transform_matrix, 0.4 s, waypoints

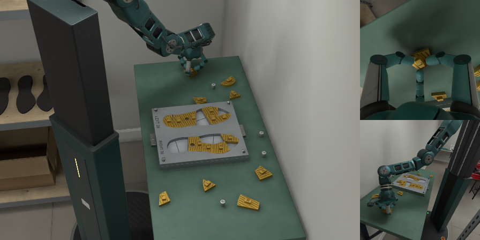R 511 84 16, 0 0 -100, -1 -100 0, 28, tips 0 -22 137, 20 11 136, -20 11 137. Base. Camera -732 -1008 1339, 52 49 -70, 68 -73 0
matrix: 1.000 -0.012 -0.001 0.511 -0.012 -1.000 -0.002 0.084 -0.001 0.002 -1.000 0.016; gripper: 0.028; thumb: 0.000 -0.022 0.137; index: 0.020 0.011 0.136; middle: -0.020 0.011 0.137
base: 0.000 0.000 0.000

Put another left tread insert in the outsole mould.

matrix: 1.000 -0.012 0.000 0.511 -0.012 -1.000 -0.001 0.084 0.000 0.001 -1.000 0.011; gripper: 0.020; thumb: 0.000 -0.023 0.137; index: 0.013 0.008 0.136; middle: -0.015 0.008 0.137
base: 0.000 0.000 0.001
